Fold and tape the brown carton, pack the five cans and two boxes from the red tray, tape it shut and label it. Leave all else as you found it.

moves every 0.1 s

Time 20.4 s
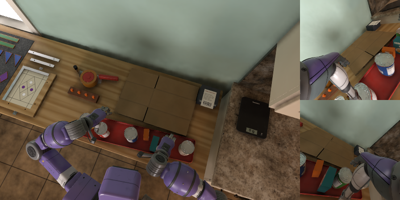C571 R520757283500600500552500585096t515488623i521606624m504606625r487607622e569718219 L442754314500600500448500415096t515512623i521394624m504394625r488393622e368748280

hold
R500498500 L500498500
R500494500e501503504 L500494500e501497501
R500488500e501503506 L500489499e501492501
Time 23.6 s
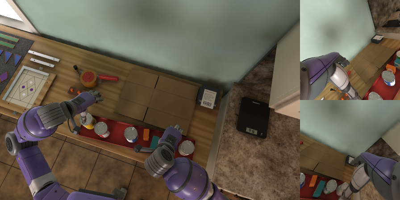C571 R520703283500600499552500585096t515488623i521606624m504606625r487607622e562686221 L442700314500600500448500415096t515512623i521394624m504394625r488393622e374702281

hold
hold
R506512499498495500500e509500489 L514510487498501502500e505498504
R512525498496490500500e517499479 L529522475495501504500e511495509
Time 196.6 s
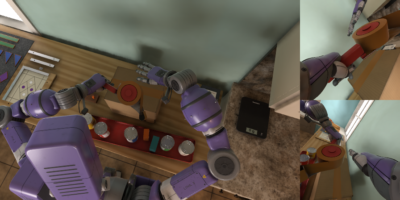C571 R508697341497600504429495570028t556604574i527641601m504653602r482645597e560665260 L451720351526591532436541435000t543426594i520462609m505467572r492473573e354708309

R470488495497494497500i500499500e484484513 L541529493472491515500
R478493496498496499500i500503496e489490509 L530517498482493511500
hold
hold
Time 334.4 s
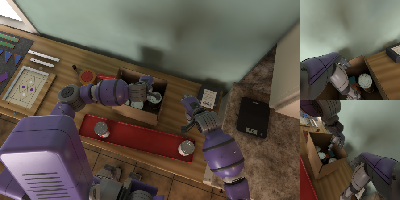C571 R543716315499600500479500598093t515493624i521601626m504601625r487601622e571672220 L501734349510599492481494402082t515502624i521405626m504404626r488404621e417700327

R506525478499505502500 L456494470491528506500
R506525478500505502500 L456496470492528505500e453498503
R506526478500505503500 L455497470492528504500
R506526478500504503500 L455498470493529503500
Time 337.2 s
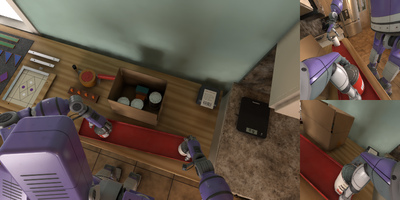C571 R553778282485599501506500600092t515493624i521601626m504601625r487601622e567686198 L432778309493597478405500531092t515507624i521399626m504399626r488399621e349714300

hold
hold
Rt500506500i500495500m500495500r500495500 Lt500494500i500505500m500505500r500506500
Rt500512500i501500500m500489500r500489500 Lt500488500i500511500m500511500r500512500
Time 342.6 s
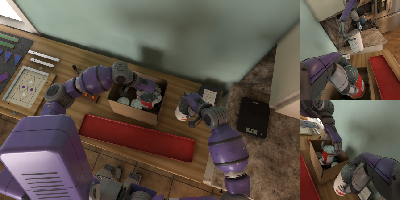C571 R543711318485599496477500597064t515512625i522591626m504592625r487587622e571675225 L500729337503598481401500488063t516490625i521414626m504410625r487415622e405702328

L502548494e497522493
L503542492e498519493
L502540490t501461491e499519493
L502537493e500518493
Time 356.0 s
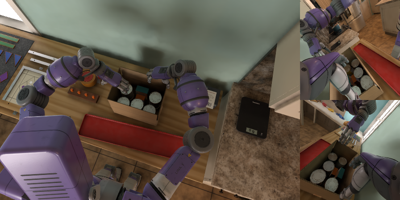C571 R514726357503600499408503538083t515498625i521595626m504596625r487596621e547684279 L459727351497600502406496535096t515516621i521388619m504393622r487397619e378698325

Lt500515487i500487490m500485491
Lm500489492r500489492
Li500498498r500494495
Lr500496497
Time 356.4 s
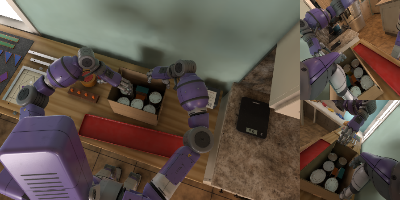C571 R514726357503600499408503538083t515498625i521595626m504596625r487596621e547684279 L459727351497600502406496535096t515536606i521371607m504371609r487371606e378698325

Rt500499500i500502499
Rt500491498i500511496m500506498r500502500
Rt497480493i500524489m500518493r500512496
Rt498472487i499526487m500525489r500524490
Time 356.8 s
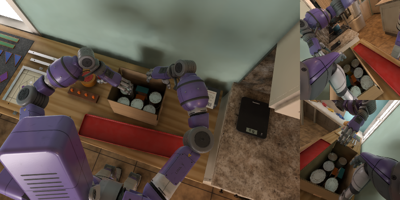C571 R514726357503600499408503538096t515489623i521607621m504603623r487600621e547684279 L459727351497600502406496535096t515536606i521370607m504370608r487369604e378698325

Rt500476485i500522486m500524488r500527487
Rt500486489i500513491m500516491r501519490
Rt501494494m500510493r500512492
Rt501498496r500506495
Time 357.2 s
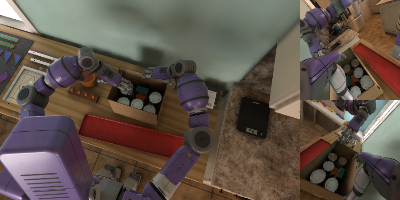C571 R514726357503600499408503538096t514465608i521629608m504628610r488627607e547684279 L459727351497600502406496535096t515536606i521370607m504370608r487369604e378698325

Rt501499498i500501499
R500506500499500500500e501511502 L501505501499500500500e503508502
R500517500498500500500e502534505 L501515501498500501500e506526504
R500529500e505555508 L500526500497500501500e508544507
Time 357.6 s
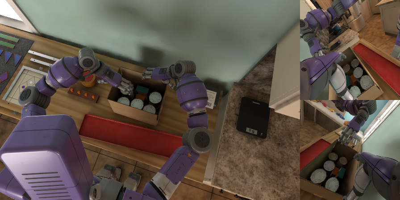C571 R514730356503600497408504538096t515464606i521630607m504630608r487630604e547690280 L459730351496600500406497535096t515536606i521370607m504370608r487369604e380702326

R501529501499500500500e506559508 L500528500e506549508
R501523500e505555507 L500524500e505545508
R500515499501500500500e502548507 L500517500502500500500e505539508
R500508499502500500500e501541508 L500510499e505533508
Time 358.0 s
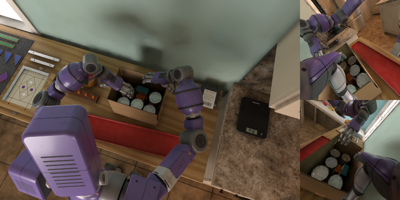C571 R514741356503600496408504538096t515464606i521630607m504630608r487630604e549714283 L459741351496600499406497535096t515536606i521370607m504370608r487369604e382722329

R500498500502500499500e498526507 L500500500502500499500e505519506
Re496511505 L500496500e503507502
R499496501 Le502500500
R500502500500500500500
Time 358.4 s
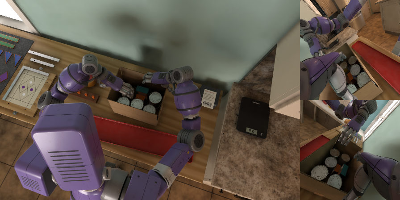C571 R514740356503600499408504538096t515464606i521630607m504630608r487630604e548720285 L459740351497600501406497534096t515536606i521370607m504370608r487369604e383727331

R500503500
L500502500
R500511501 L499511498500501500500
R500524503500501500500 L498523497500503501500
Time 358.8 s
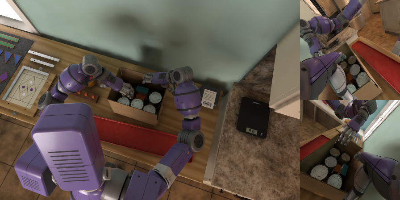C571 R514742357504600499408504538096t515464606i521630607m504630608r487630604e548721285 L459742350497600501406497535096t515536606i521370607m504370608r487369604e383728330

R501530505500502501500 L497529494500504501500
R502527507500503501500 L497526492500505500500
R502517511500505500500 L497517486500507500500
R500508515500507500500 L497508480500510500500
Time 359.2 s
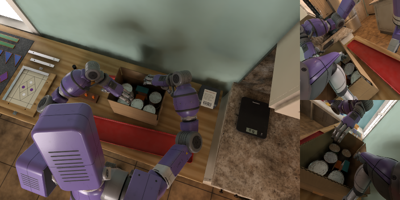C571 R515752360503600498410503543096t515464606i521630607m504630608r487630604e546725284 L458752347496600501409496542096t515536606i521370607m504370608r487369604e381732327

R493500514501505501500 L504501481500508499500
R486499512501503502500 L513499486499505498500
R479499510501502502500r498502499 L521499489498502497500
R476499510502501503500r497503499 L524498490498501497500i503498499
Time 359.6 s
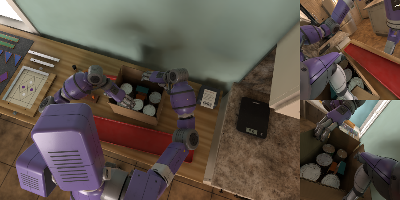C571 R510752365500600499412501547096t515463606i521630607m504630608r490628605e543725287 L462752341499600501413499549096t515537606i519372608m504370608r487369604e383734327

R474498508502500504500 L526498492498500496500i503497498
R475498506502498505500r496504498 L526498495497498495500
R476498502504496507500 L525498502496495493500i503497498
R478499497505493510500r497503498 L525499510496491490500
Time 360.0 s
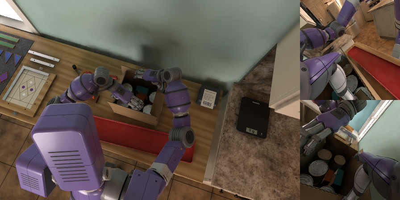C571 R500752367493600503411492545096t514463606i521630607m504630608r488631605e539727289 L472751339506600497411507546096t517537606i521370607m504370608r487369604e389736327

R479503495504492510500r497502498 L524503513496489490500
R480510497503493507500r499500499 L522509512496490491500i499500500
R482518500501496503500t503500501r501499501 L518516509498492494500t497499500i499501501
R485525502499497499500r502498501 L516523506500493498500
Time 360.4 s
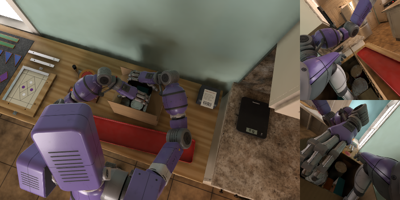C571 R492755366483598507408482535096t513464606i521630607m504630608r486632603e536732289 L481754343519598494407520532096t517537606i522369606m504370608r487369604e392741325

R491529502498499495500 L511526503501496501500t497499501
R496532501497500492500t503500500 L506527502501498503500t497499501
R500532499496500490500 L502527502501499503500t497498501
R500531499496500490500 L501525502501500503500
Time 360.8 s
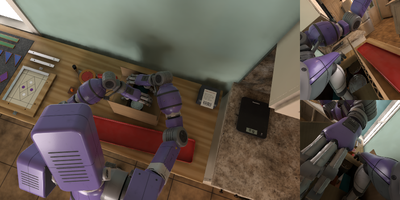C571 R490766367494600502406494535096t516463606i521630607m504630608r487631604e532733290 L484764344515599496405515528096t515537606i521370607m504370608r487369604e394744323

R501522499497500494500 L500518501500500502500t498499501
R501512499499500498500 L500510501t499499501
hold
R502504499t500501500m500499501 Lt500500501
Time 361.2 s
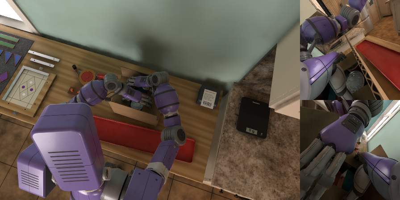C571 R490771367500600500406500535096t516463606i521630607m504631607r487631604e531733291 L484768344513599496405513528096t514536606i521370607m504370608r487369604e394745323

L499500500
L488488501501500501500
L474473501501499504500t501500500
Rt499500501m500498502 L466463501501498505500
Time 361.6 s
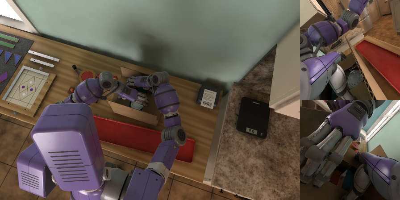C571 R490771367500600501406499535096t516464606i521630607m504631607r487631604e531734291 L477761344509600498404509527096t514536607i521370607m504370608r487369604e391742324

L464462500501498506500t501501499
L464462499501497506500
L465466496500497505500
Rt498500500 L466473488499497504500
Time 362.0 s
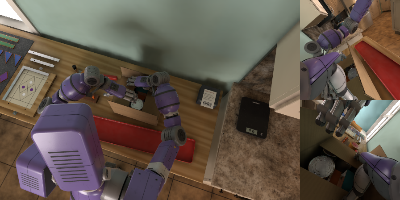C571 R490771367499600501406499535096t516463606i521630607m504631608r487631604e531734291 L462746343502600499403502523096t515536606i521370607m504370608r487369604e381734326

Rm500497502 L468480479497497504500
L469487469496497503500
Rt498501501 L470493462495496502500
L474501463494496501500
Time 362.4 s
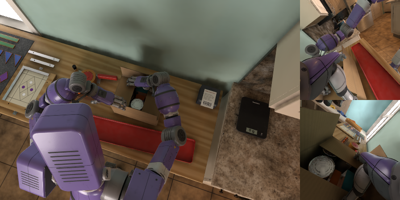C571 R490771367499600501406499535096t515463606i521630607m504631608r487631604e531734291 L449741329499600494402500518096t515536606i521370607m504370608r487369604e368731321

L479507469494496501500
L488516483
Rm500496502 L496524497
L502525509
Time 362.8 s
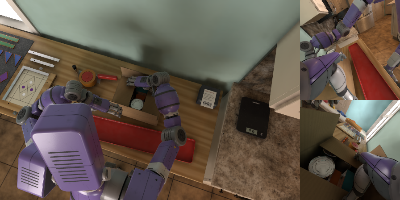C571 R490771366499600501406499535096t515464606i521630607m504631608r487631604e531734291 L444749323498600490401500515096t515536606i521370607m504370608r487369604e359732314

L505520518
L509512525
L511508529
Rm500496503 L511508531
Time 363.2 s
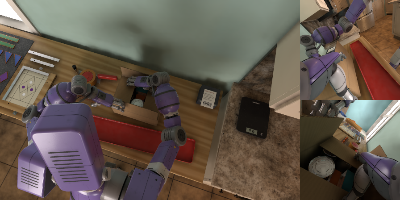C571 R490770366499600501406499535096t515464606i521630607m504631608r487631604e531734291 L448753333499599490401500516096t515536606i521370607m504370608r491370604e364735316

L510512531
Rm500495503 L509517529500499501500r496499500
Rt499501500 L509521527r496499500
L507517518r495499500
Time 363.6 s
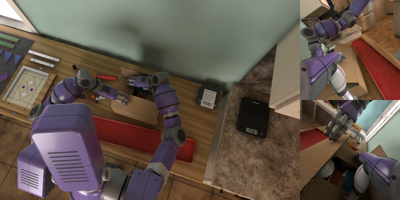C571 R490771366499600501406499535096t515464606i521630607m504631608r487631604e531734291 L451760344499599490401501517096t515536606i521370607m505370608r493370604e370737319

L503509509r492499500
Rm501495503 Lr491499500
Lr493499500
R502503500 Lr492500501
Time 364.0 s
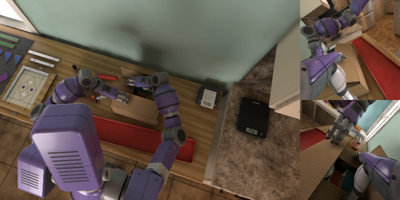C571 R490771366499600501406499535096t515464606i521630607m504631608r487631604e531734291 L451761345499600490401501517096t515536606i521370607m504370608r491368603e371738319

R502486500
R501464500e507482506 L501501502r491501502
R501449500t501500500m500499500 Lr491501502
R502446500t501499500m500503498 Lr491502502
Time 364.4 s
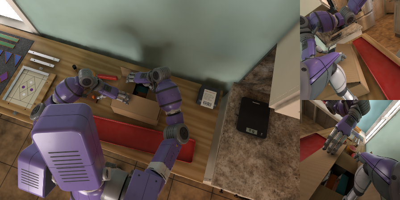C571 R491755366500600500406500535096t514464606i521630607m504627610r487631604e533728293 L452761345499600490401501517096t515536606i521370607m504370608r488368604e371738319

R507451502500501500500
R515461504501502499500m500503498 Lr492503501
R529476507501503499500
R540487510502504499500
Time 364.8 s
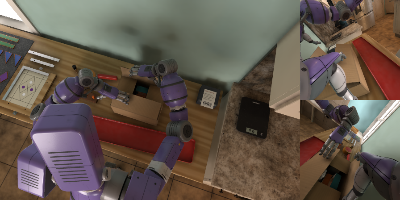C571 R499741368501600502408500538096t515464606i521630607m504630608r487631604e536719295 L452761345499600490401501517096t515536606i521370607m504370608r486368603e371738319

R548496512503505499500 Lr494504502
R551501513504505498500 Lr494504503
R550505513504506498500
R544507511504505498500 Lr495504503
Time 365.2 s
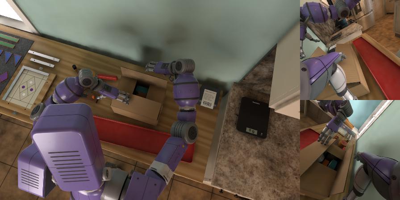C571 R520741373503600507411499545096t515464606i521630607m504631608r487631604e540715293 L452761345499600490401501517096t515536606i521370607m504370608r486368604e371738319

R533515506503504498500
R518524500
R505527493 Lr496504503
R497523486
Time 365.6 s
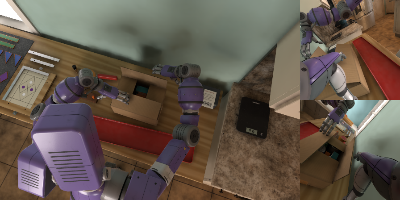C571 R526750372505599509412500547096t515464606i521630607m504631608r487631604e543718290 L452761345499600490401501517096t515536606i521370607m504370608r486368604e371738319

R493516477e517521476 Lr496505503
R490509472
R489510469 Lr497505504
R489514470
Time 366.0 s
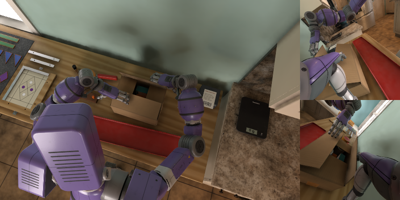C571 R523754361505599510412499548096t515464606i517631605m504631608r487631604e550727280 L452761345499600490401501517096t515536606i521370607m504370608r486369604e371738319

R490518472i504498502 L499504502
R491521474 L499506503r497504503
R492524479i506497503 L500510505
R493525484i507496504 L501514506r498505503
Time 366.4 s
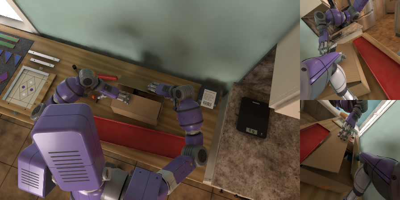C571 R520762352504599510413499549096t515464606i516632605m504631608r487631604e553733270 L452763346499600490401501516096t515536606i521370607m504370608r487369605e372738319

R495526488 L501519507
R496526490i508496504 L501522507
R497518494i508495504 L500516504
Ri508495503 L500509502r498503502
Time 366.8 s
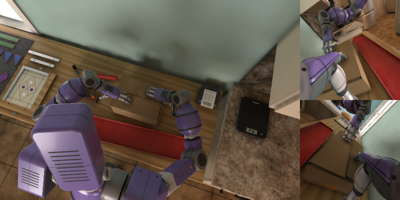C571 R518769349504599510412498548096t515464606i521630607m504631607r487631604e554738265 L453769348500600490401501516096t515536606i521370607m505369607r486371606e373741318

R500504499m500499501
Rm500499501 Lr500501500
Lm498502502
Lm497502502r501500500
Rm501498501 Lr501499500
Ri502497503
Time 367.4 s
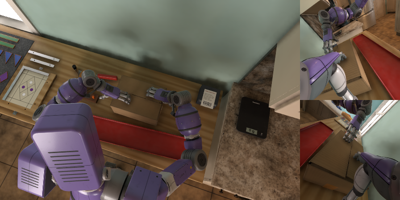C571 R518769348504599510412499548096t515464606i524629607m504631608r487631604e554738265 L453769348500600490401501516096t515536606i521370607m505368607r486371606e373741318

Lm496503503r501498499
Ri501497503
Rm500498501
Ri500497502
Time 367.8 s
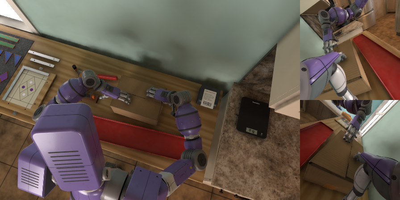C571 R518769348504599510412499548096t515464606i522629608m504630608r487631604e554738265 L453769348500600490401501516096t515536606i521370607m504368608r487370605e373741318

Lm497504502
Ri500497501
hold
Ri500498501 Lm497505503
Rm501499502 L499502500
Ri499498502
hold
Ri499498501 Lm498506503
hold
Ri499499501m501499501
hold
Lm498506503
R500503501i500499500m502498500
hold
Lm499506503
Ri499500500
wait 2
Lm499506504
Ri500500501
Rm501498502
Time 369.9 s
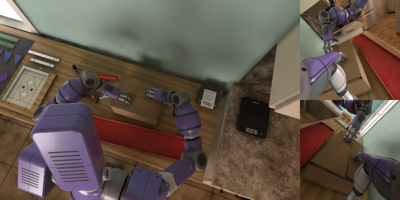C571 R518769348504599510412499547096t515464606i521630607m504631608r487631604e554738265 L453769348500600490401501516096t515536606i521370607m504369608r487370605e373741318

hold
Lm499507503
hold
R500502501i500500499 L499502500
R501491505 L498491496
R503477510 L496477491
R505464517 L494464485
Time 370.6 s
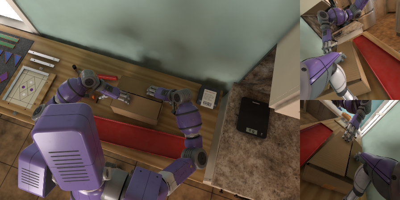C571 R519765350504599510412499547096t515464606i521630606m505629609r487631604e554736268 L452765347499600490401501515096t515536606i521370607m503373610r487370605e372739319

R506459519i500499501m500501500 L493459481m501502502
R504454516500501499500m499501499 L494453485m501496499
R500453510500503499500m499501499 L497449493m501494497
R489467512498511500500 L501449504501503498500
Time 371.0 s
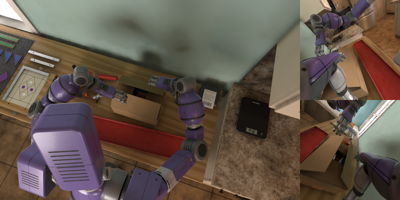C571 R520746356505599509413500549096t515464606i521629607m504630609r487631604e553726277 L450745341498600490401500515096t515536606i521370607m504372610r487369605e370732322

R477485518496520500500 L504450512503506496500
R468498521495526500500 L505451517505508495500
R465502521496529500500 L506449519506508495500
R466504519498529501500 L506449518506508495500
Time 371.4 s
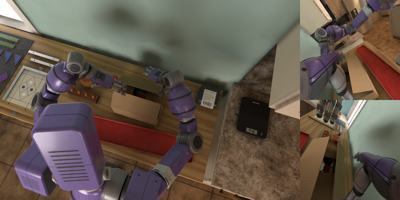C571 R509743364507600500434504575096t515463606i521629607m504630608r487631604e546724285 L452724348504600497403505525096t515536606i521370607m504370608r487369605e378723330

R467504517499528501500 L506450517505508495500e516466516
R466504517500529502500 L506450518506508495500e512460514
R466504517501529503500 L505451519506508495500e514461511
R466503517502528503500 L505451518506508494500e513460509
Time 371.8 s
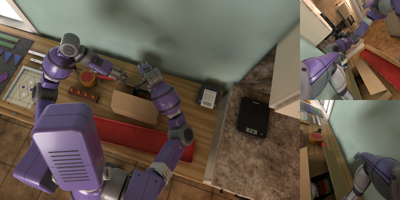C571 R495744371504600497470504595096t515463606i521629607m504630608r487631604e537726292 L455703355511599504408509537096t515536606i521370607m504370608r487369605e385708336

R468501517503528504500 L506451518506507494500e513460506
R479501512503519503500 L504468512504504496500
R491500505 L502486504502502499500
hold
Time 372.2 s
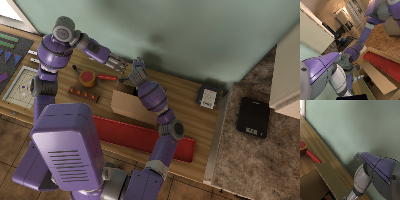C571 R485744376500600500497500600096t515463606i521629607m504630608r487631604e528726296 L456689360518598508411512544096t515536606i521370607m504370608r487369605e389696338

L500501500
hold
hold
hold
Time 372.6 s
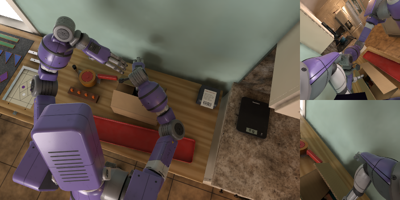C571 R485745376500600500497500600096t515463606i521629607m504630608r487631604e528726296 L456689360517598509411511544096t515536606i521370607m504370608r487369605e389696338

L499501501
hold
hold
hold
hold
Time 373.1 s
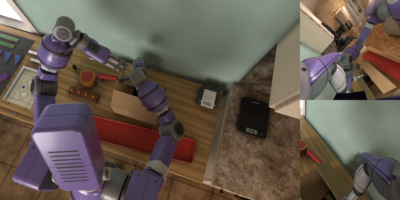C571 R485745376500600500497500600096t515463606i521629607m504630608r487631604e528726296 L456689361517598509411511544096t515536606i521370607m504370608r487369605e389696338

B500503500
B499506500
L499500500 B499510500
B499514500
